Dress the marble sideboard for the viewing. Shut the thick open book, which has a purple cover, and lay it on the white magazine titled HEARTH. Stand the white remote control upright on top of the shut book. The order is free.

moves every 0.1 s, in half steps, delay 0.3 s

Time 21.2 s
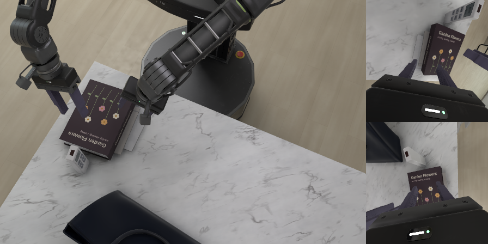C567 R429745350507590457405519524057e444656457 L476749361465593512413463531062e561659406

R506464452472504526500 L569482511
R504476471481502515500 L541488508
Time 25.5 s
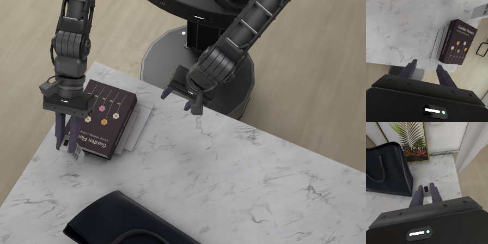C567 R430731329482570431403500525022e457656453 L498744364465593513413463531062e574652416

R529494599500508500500
R526500594503508500500
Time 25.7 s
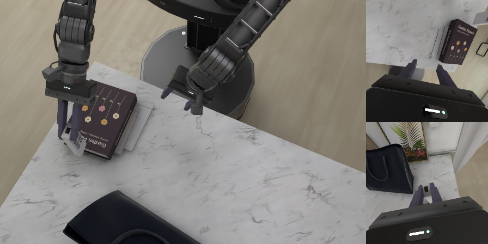C567 R433730339480570432404500528022e461649460 L498744364465593513413463531062e574652416

R521506584503508500500
R514522553
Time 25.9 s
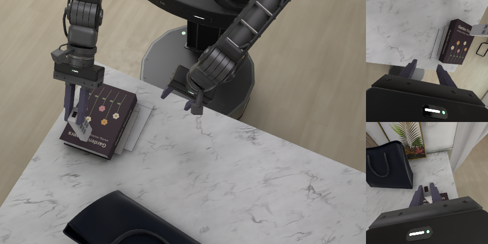C567 R435729347479570432405500530022e466643468 L498744364465593513413463531062e574652416

R505536524
R499532507500502500500
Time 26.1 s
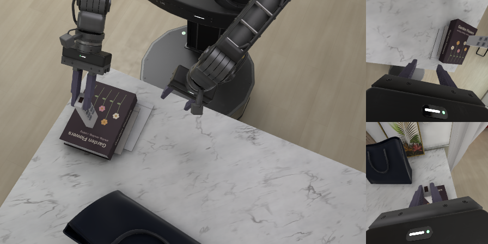C567 R438730358477571433405500533022e470640474 L498744364465593513413463531062e574652416

R500520503
R500510503500500500500
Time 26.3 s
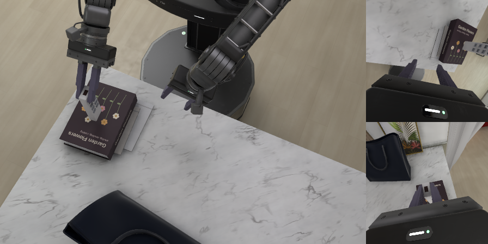C567 R438734359477571433406500533022e472640474 L498744364465593513413463531062e574652416

R500506503
R500502503
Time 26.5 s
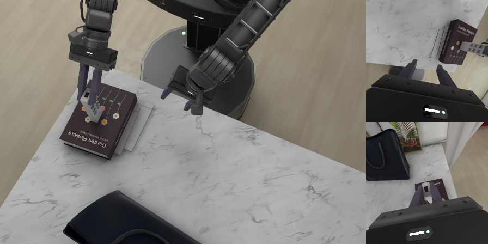C567 R438736359476571433406500534022e473641473 L498744364465593513413463531062e574652416

R500500503
hold
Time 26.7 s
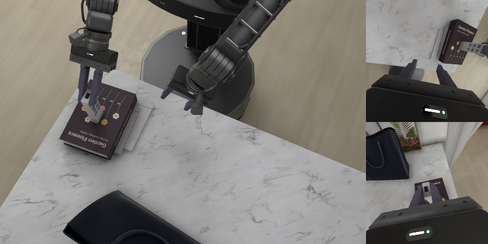C567 R438737359476571433406500534022e473641472 L498744364465593513413463531062e574652416

hold
R500500503500500500513
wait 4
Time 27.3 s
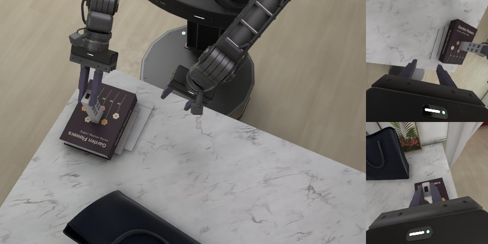C567 R438737359476571433406500533022e473641472 L498744364465593513413463531062e574652416

hold
R500492506500500500506
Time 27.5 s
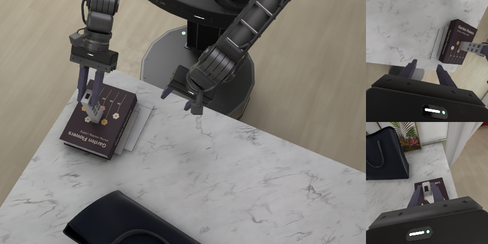C567 R438738359476571433406500534035e473641472 L498744364465593513413463531062e574652416

R502484513
R507470522500500500513
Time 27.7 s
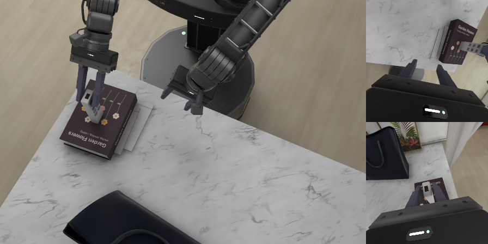C567 R438738359476571433406500534035e473641472 L498744364465593513413463531062e574652416

R512456532
R513442536500500500511
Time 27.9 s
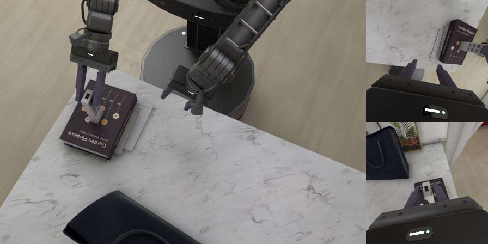C567 R438737360476571434406500533041e473641474 L498744364465593513413463531062e574652416

R513430539
R512418538
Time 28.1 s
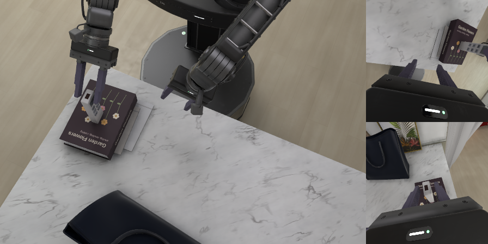C567 R440731363477571433406500533054e474638479 L498744364465593513413463531062e574652416

R510410536e496488570
R510410533e493492564
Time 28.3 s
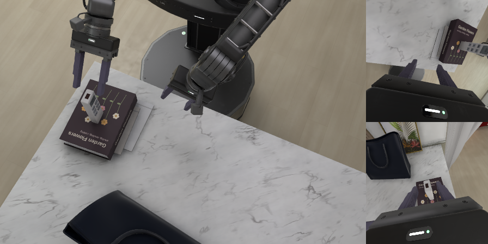C567 R441726366477571433406500533060e473636486 L498744364465593513413463531062e574652416

R511414529e487496556
R505430524e487498542
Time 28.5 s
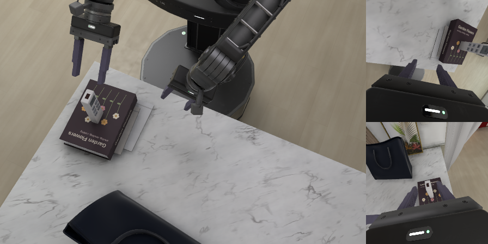C567 R442714371477571433406500533060e472635495 L498744364465593513413463531062e574652416

R504452517e491498527
R502472510e496500513
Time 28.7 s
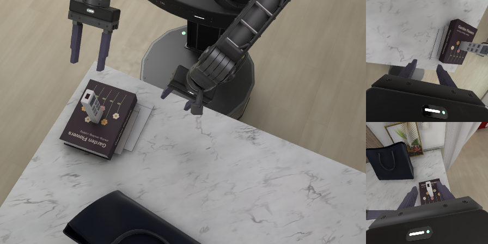C567 R444705375477571433406500533060e470634501 L498744364465593513413463531062e574652416

Re500500506
hold
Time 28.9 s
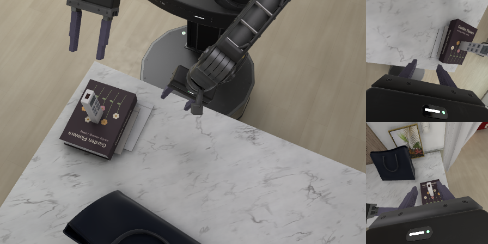C567 R444699376477571434406500533060e469634504 L498744364465593513413463531062e574652416

L500498503
hold
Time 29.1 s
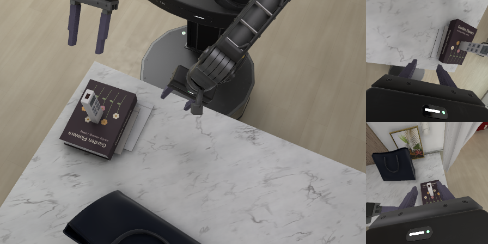C567 R444698377477571434406500533060e469634505 L498744364465593513413463531062e574652416

hold
hold
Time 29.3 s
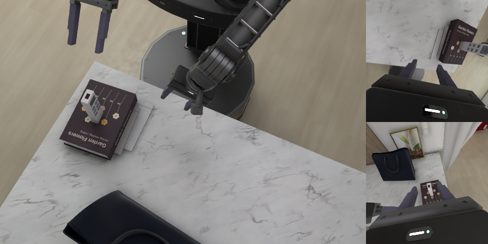C567 R444698377477571434406500533060e469634505 L498744364465593513413463531062e574652416

hold
hold
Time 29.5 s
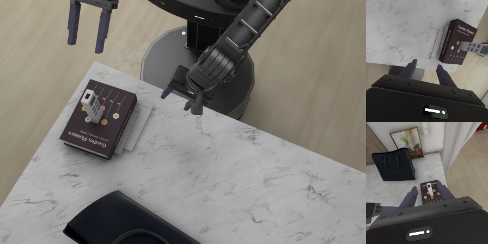C567 R444698377477571434406500533060e469634505 L498744364465593513413463531062e574652416

hold
hold
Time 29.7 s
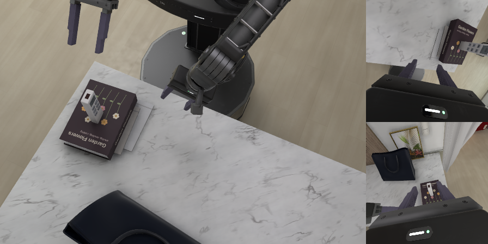C567 R444698377476571434406500533060e469634505 L498744364465593513413463531062e574652416

hold
hold
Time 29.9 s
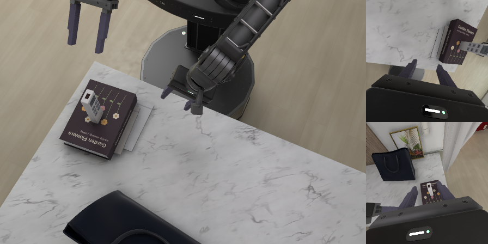C567 R444698377476571434406500533060e469634505 L498744364465593513413463531062e574652416

done
